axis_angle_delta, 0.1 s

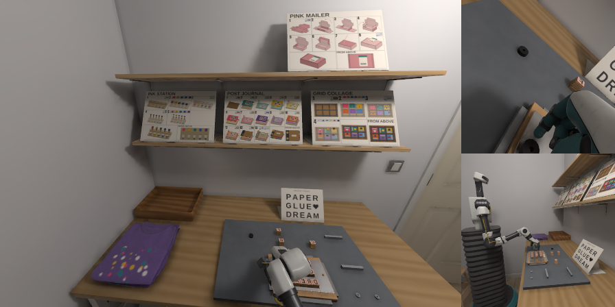R 440 -324 64, 0 -1 -100, 96 -28 1, 18, tips 15 24 124, 15 71 125, 6 43 73, -10 41 64, -22 39 57. Base. Camera 80 -28 757, 90 -24 -37, -26 -96 0

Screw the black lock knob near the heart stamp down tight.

position: 0.0 0.0 0.0; rotation: 0.02 -0.01 1.00 25.0; gripper: 1.8; thumb: 0.1 0.0 0.0; index: 0.0 0.0 0.0; middle: 0.0 0.0 0.0; ring: 0.0 0.0 0.2; little: 0.0 0.0 0.2
base: 0.0 0.0 0.0
